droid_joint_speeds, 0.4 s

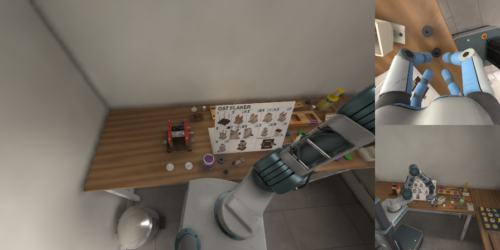R joints 36 15 16 134 0 30 -172, 367 -319 66, -1 0 -100, -51 86 0, 37, tips 0 -28 158, 28 0 158, 0 28 157, -28 0 157. Torso joints 586. Base. Head 10 55. Camera 11 175 767, 56 10 -82, 17 -98 0

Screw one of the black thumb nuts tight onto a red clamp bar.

[0.04, -0.01, 0.18, -0.07, 0.00, -0.10, -0.01, 0.77, 0.000, 0.000, 0.000, 0.000, 0.000, 0.000, 0.000, 0.000, 0.000, 0.000, 0.000, 0.000, 0.000, 0.000, 0.000, 0.000, 0.00, 0.00]
